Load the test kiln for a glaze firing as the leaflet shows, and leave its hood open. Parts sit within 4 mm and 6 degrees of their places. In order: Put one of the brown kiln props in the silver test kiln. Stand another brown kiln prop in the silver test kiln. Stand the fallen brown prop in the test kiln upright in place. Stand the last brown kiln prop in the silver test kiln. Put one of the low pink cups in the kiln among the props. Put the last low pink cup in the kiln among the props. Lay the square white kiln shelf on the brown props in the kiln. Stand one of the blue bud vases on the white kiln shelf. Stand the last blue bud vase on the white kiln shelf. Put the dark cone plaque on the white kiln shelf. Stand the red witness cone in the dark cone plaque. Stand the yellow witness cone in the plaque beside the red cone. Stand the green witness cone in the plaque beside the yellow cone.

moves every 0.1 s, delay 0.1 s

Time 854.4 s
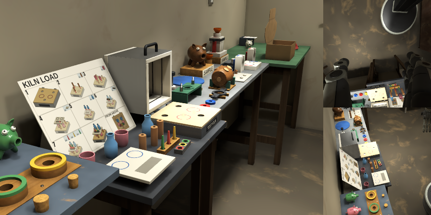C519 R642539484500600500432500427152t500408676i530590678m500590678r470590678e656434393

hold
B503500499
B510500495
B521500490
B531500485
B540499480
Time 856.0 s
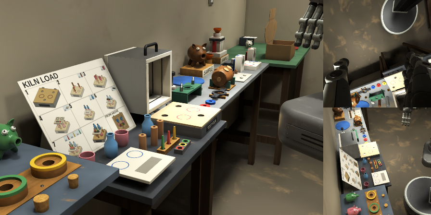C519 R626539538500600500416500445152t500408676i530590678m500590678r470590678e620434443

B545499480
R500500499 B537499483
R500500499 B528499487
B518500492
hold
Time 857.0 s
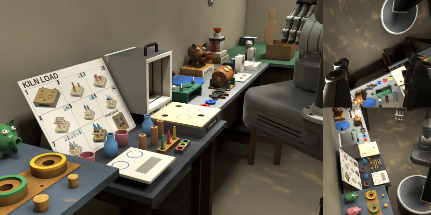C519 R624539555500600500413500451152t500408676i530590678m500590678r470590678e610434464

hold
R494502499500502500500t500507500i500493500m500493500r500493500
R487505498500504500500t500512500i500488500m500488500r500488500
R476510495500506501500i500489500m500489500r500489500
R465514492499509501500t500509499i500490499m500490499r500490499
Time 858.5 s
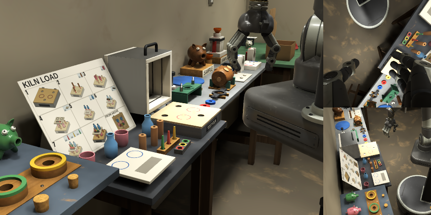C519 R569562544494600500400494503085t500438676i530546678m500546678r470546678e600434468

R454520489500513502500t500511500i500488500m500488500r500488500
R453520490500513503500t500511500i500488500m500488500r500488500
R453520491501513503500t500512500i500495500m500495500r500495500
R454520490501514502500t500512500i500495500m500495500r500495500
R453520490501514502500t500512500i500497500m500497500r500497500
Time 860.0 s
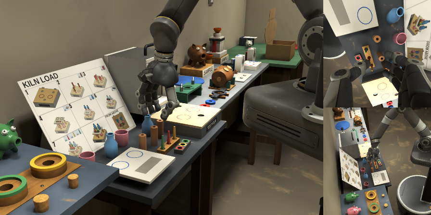C519 R491597528489599511431485571035t500469675i530528678m500528678r470528678e556451493

R472519495501509502500e469516496
R484515497501506501500e479511497
R494510498e489507499
R499506501501501501500e495503500
R500503501
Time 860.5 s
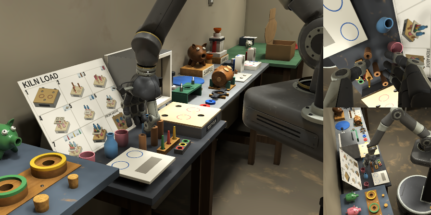C519 R481606526490599513440483578035t500469676i530528678m500528678r470528678e542459492

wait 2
R500501500
hold
R500501499t500499500
R501501496
R502502492
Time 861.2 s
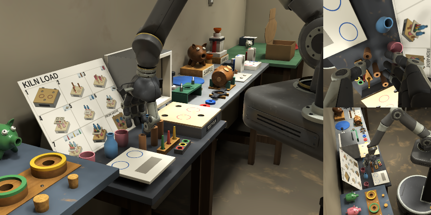C519 R481606525489598514440483578034t500470676i530528678m500528678r470528678e542459492

R503503486
R503506482500499500500
R502513486t500497501
R502519493t500496502
R500521499t500495502
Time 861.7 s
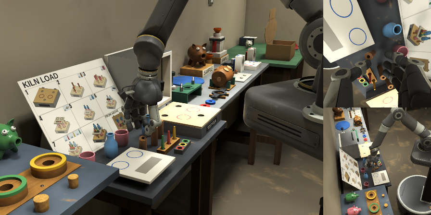C519 R482607518489599513439483578033t500472674i530528678m500528678r470528678e540457489

R498521505t500501502i500497500m500497500r500497500
R498512502t500509500i500496500m500496500r500496500
R501500499t500505500
Rt500505500i500496501m500496501r500496501
Rt500504500i500496501m500496501r500496501
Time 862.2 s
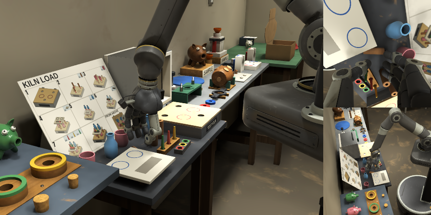C519 R482614518489599513440483578029t500473676i530525678m500525678r470525678e536461489

Rt500503499i500499500m500499500r500499500
Rt500503500i500497500m500497500r500497500
Rt500502499i500498499m500498499r500498499
R500501501t500502499
Rt500501500i500499500m500499500r500499500
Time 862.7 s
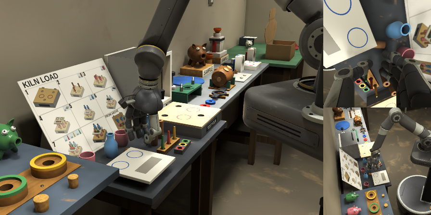C519 R482614518489598514440483578021t500476676i530521678m500521678r470521678e536461489

R500500500t500502500i500499500m500499500r500499500
hold
Ri500499500m500499500r500499500
hold
Rt500499500i500501500m500501500r500501500
Rt500501500i500499500m500499500r500499500
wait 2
Ri500501500m500501500r500501500
Rt500496500i500504500m500504500r500504500
Rt500491500i500508500m500508500r500508500
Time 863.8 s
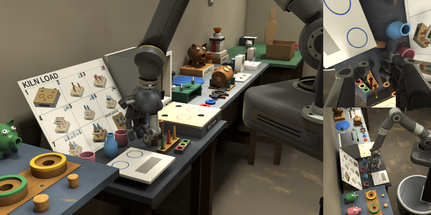C519 R482614518489598514440483578016t500480675i530519678m500519678r470519678e536461489

Rt500490500i500509500m500509500r500509500
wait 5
Rt500500501
hold
hold
R500494500
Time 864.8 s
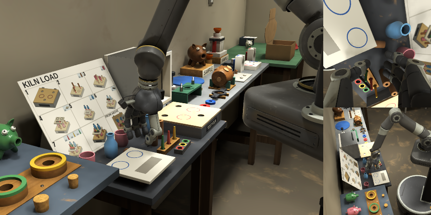C519 R482614518489598514440483578036t500469676i530529678m500529678r470529678e536461489

R500487500500501500500
R501481501500503500500
R502480502501506500500
R504484507501511501500
R506488511502515501500
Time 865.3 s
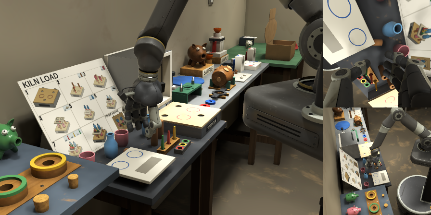C519 R482606519490598515446481582036t500469676i530529678m500529678r470529678e540455486

R508492515502517501500
R508494516502518501500
R508495517503518501500
R508497517503517500500
R508499517503517500500
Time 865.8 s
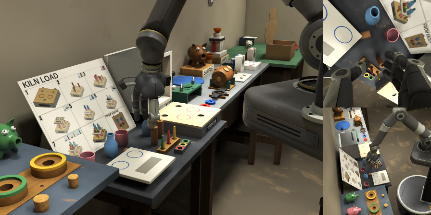C519 R487602527493597521473477594036t500469676i530529678m500529678r470529678e539454481

R508501516503517500500
R507504513503515500500
R505506510502512500500
R503507505501508500500
R501508502501504500500
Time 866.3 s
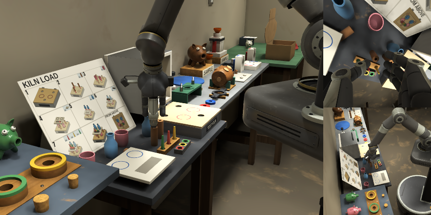C519 R491603535500596527501473596036t500469676i530529678m500529678r470529678e534456479

R500506500
R500503500
R501501500
hold
hold
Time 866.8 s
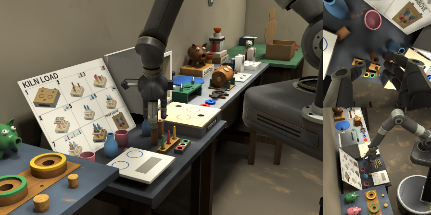C519 R491606535501596527505473596036t500469676i530529678m500529678r470529678e532458479

hold
R500504500
R500508499500499500500
R500513499
R500515499e493510505
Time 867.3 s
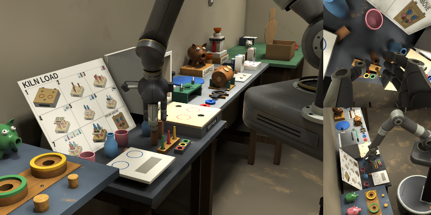C519 R491608535501596527504473596036t500469676i530529678m500529678r470529678e531459479

R500513500
R500508500t500505500i500496500m500496500r500496500
R500505500
Rt500506500i500496500m500496500r500496500
R500501500t500505500i500496500m500496500r500496500
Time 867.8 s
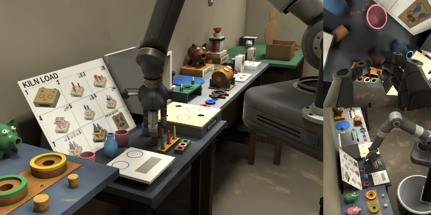C519 R491614535501596527504473596029t500473676i530526678m500526678r470526678e528463481

Rt500505500i500496500m500496500r500496500
Ri500496500m500496500r500496500
Rt500501499i500501500m500499500r500501500
Rt500503499i500501500r500501500
Ri500501500r500501500
Rt500504499i500499500m500497499r500499500
hold
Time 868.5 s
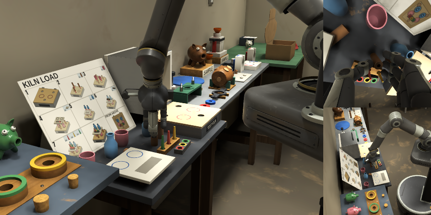C519 R491614535501596527504473596023t500478676i530522678m500524678r470522678e527463481

hold
R500494500i500499500r500499500
R501486501
R505475503
R511468506500499500500
R520465513500498500500
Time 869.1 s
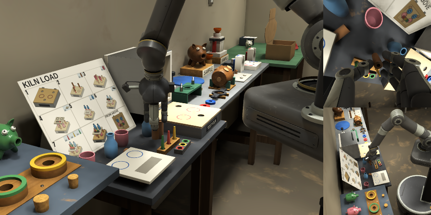C519 R492606536501596528503472596022t500478676i530521678m500524678r470521678e531459480

R527468521500498500500
R528475530499498500500
R525482538499498499500
R514490545
R503495548500498500500
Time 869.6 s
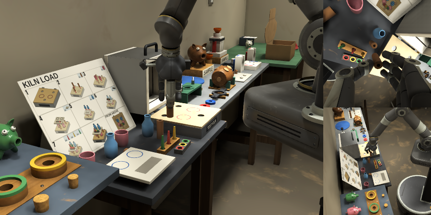C519 R506592551500596527499473596022t500478676i530521678m500524678r470521678e548450484

R494501549
R489505546500498500500
R488510536
R490514525501499501500
R495513512
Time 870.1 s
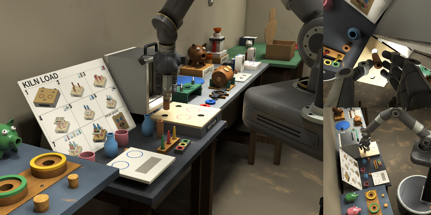C519 R501595575500596526496474596022t500478676i530521678m500524678r470521678e548460499

R499510503
R500506500
R500503499
R500501499
hold
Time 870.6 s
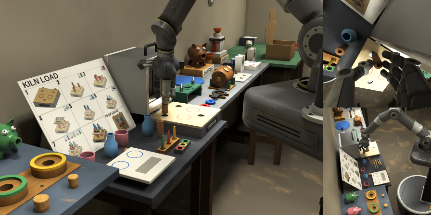C519 R501599577499596527496473596022t500478676i530521678m500524678r470521678e546464502

hold
hold
R500501500
R500501500498500500500
R500501500496500500500
R500501501496500500500t500502500m500496499e508505510
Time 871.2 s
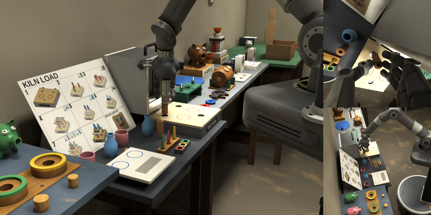C519 R501599576499597525496475597022t500478676i530521678m500524678r470521678e547465503

R500502500495500499500
R500502500495500499500
R500505500497500500500
R501507500i500499500m500497499r500499500
R500506500t500501500i500499500m500499500r500499500
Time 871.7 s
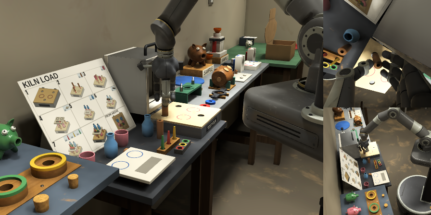C519 R501601577500598518496482598022t500478676i530521678m500523678r470521678e549468507

R500505500t500499500i500501500m500501500r500501500
R500504500t500497500i500503500m500503500r500503500
Rt500496500i500505500m500504500r500505500
Rt500495500i500505500m500505500r500505500
Rt500493500i500505500m500504500r500505500
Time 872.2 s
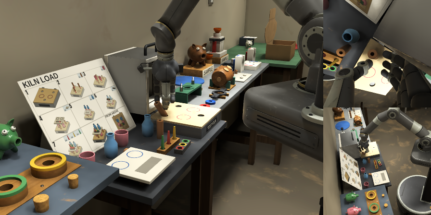C519 R501603576500598518496482598027t500475676i530524678m500526678r470524678e549469508

Rm500502500
hold
hold
Ri500501500r500501500
hold
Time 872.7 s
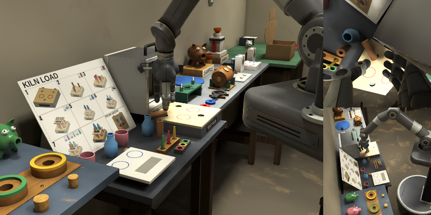C519 R501603576500598518496481598036t500469676i530528678m500529678r470528678e549469508

hold
hold
hold
hold
R500499500
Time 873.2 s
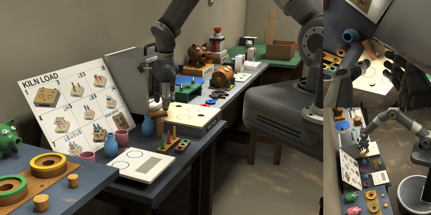C519 R501603576500598519496481598036t500469676i530529678m500529678r470529678e549469508

R500494500
R500487500499500500500
R500480497498503500500
R499477494497507501500
R497482485496511503500
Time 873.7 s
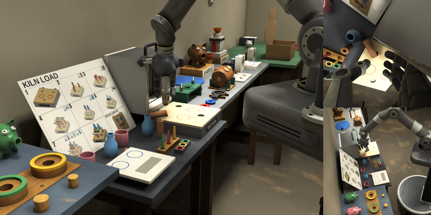C519 R501597576500599517500483599036t500469676i530529678m500529678r470529678e550466507

R496489477495515504500
R496495473494517504500
R495499473494516504500
R495504473494516505500
R496508474495516505500
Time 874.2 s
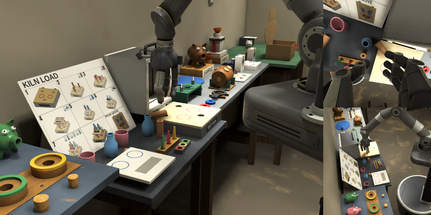C519 R498593562496600508529494596036t500469676i530529678m500529678r470529678e552460502

R497514476495517505500
R497518480496516506500
R499520487497514506500
R500519493497511505500
R500515497498507503500
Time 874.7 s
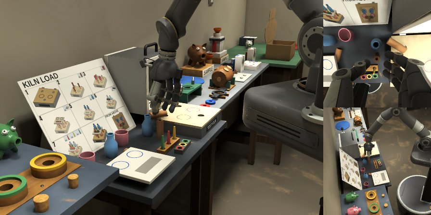C519 R496601552487599503556505583036t500469676i530529678m500529678r470529678e552460501

R500511499499504501500
R500507499
R501504500
hold
hold
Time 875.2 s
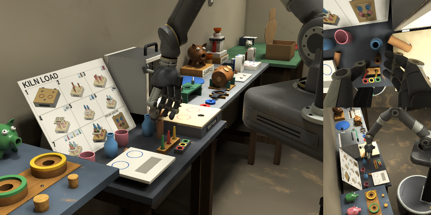C519 R496606551485599502560507580036t500469676i530529678m500529678r470529678e551463504

hold
R499503500501500501500
R499507500
R500512500
R500515500
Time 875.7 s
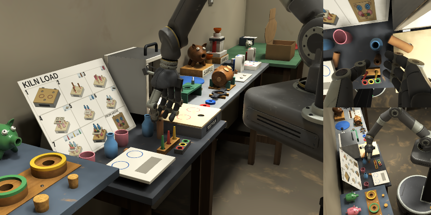C519 R496608551484599503560507580036t500469676i530529678m500529678r470529678e551463504

R500514499
R500508500t500506499i500496500m500496500r500496500
R500504500m500495500
R501503500t500506499i500495500m500495500r500495500
Rt500505500i500495500m500495500r500495500
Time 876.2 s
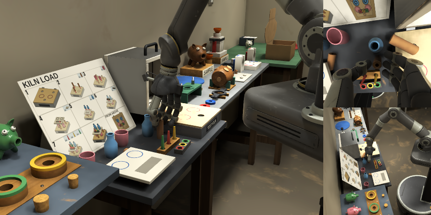C519 R496614551484599503560507580027t500474676i530525678m500525678r470525678e549467507

R500500500t500501500i500501500m500499500r500501500
Rt500503500i500499500m500498500r500499500
Rt500503499i500499500m500498499r500499500
hold
hold
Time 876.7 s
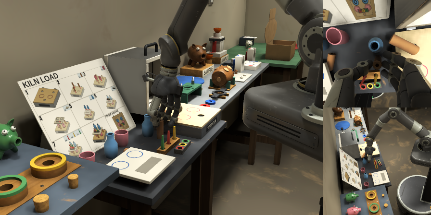C519 R496614551484599503560507580023t500477676i530523678m500523678r470523678e549467507

R500494500
R501486500500501500500
R506476503500506500500
R512468508500512500500e512479486
R521466516500515500500e516480488
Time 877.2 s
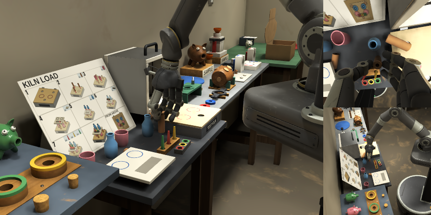C519 R498606552484599504565507576022t500477675i530522678m500523678r470522678e551463504

R529471524500517500500e516484492
R531478531500517500500e514491497
R529483536500517499500e510498503
R525488541499517499500e505504508
R519492545500517500500
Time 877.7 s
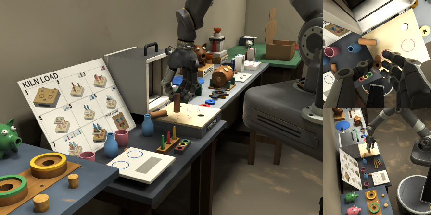C519 R513593568487599509586507551022t500477675i530522678m500523678r470522678e559456501

R511496548500517500500
R505499549500517500500
R499502550501517500500
R496505548501517500500
R494509539501515500500
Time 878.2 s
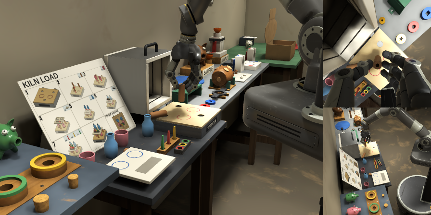C519 R517592595490599512598507520022t500477675i530522678m500523678r470522678e555466510

R494513528501512500500
R496513515501506500500
R499511504
R500506500501500500500
R500503499
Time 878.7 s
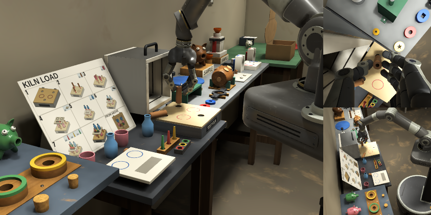C519 R515598606493599514600507506022t500477675i530522678m500523678r470522678e550479517

hold
hold
hold
hold
R500502499
